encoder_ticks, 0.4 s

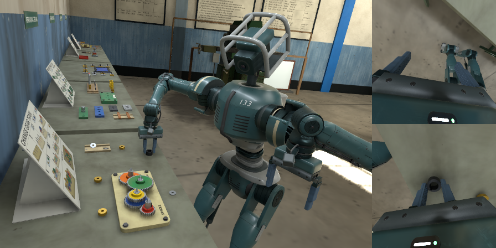R joints 71 91 -91 136 -105 76 -25, 278 -341 23, 0 0 -100, 95 -32 0, 33. L joints 148 95 -122 132 -75 112 -139, 272 373 208, -1 0 -100, 0 -100 0, 110. Torso joints 400. Base. Camera 908 662 607, -61 -72 -34, -78 61 10
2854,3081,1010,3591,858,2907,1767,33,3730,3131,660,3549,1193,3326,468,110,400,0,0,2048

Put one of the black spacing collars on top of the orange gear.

2866,3088,1027,3600,879,2927,1763,21,3730,3132,660,3549,1193,3327,468,110,400,0,0,2048
